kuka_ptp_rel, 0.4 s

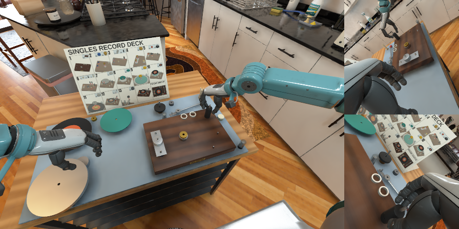R joints 69 68 -76 108 63 -48 23, 510 -303 107, -1 -1 -100, 92 38 -1, 30, tips 15 24 124, 24 69 125, 6 69 125. L joints 47 51 -40 130 73 -77 -4, 390 148 173, 1 1 -100, -41 91 0, 50, tips 15 -15 124, 24 -80 125, 6 -79 125. Torso joints 309. Base. Head -18 49. Camera 142 -24 562, 63 -20 -75, -30 -95 0

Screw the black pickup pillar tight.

R: PTP_REL {A1 0.68, A2 -4.93, A3 3.10, A4 -15.94, A5 35.05, A6 -7.68, A7 -59.94}
R: GRIP(31.2)
R: SET_middle({middle_x 1.0, middle_y 0.8, middle_z 0.0})
L: GRIP(49.5)
